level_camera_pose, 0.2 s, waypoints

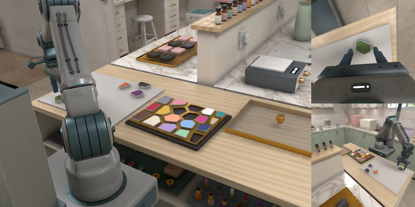R -425 565 1191, 0 100 0, -67 0 74, 64. Camera 609, -3 47 88, 100 5 0
R394641548500600500433500574064

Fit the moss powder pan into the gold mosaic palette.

R394643548
